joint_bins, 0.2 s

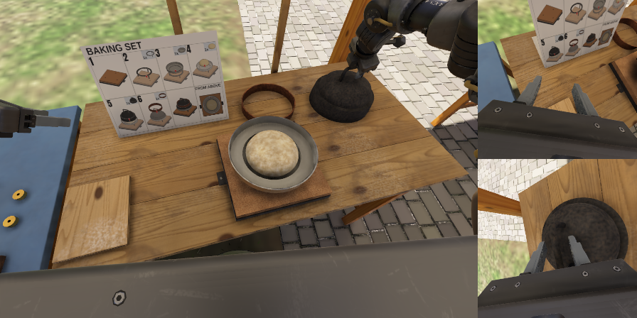R joints 98 30 -121 49 -57 -5 16, 759 -482 151, 43 -33 -84, -90 -21 -38, 44. L joints 125 83 -115 127 -58 -4 -70, 490 413 247, 58 -27 -77, -42 -91 0, 60. Torso joints 685. Base. Camera 119 -5 606, 53 -4 -85, -7 -100 0

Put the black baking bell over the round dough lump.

128 128 128 127 128 128 128 101 128 128 128 128 128 128 128 140 128 128 128 128
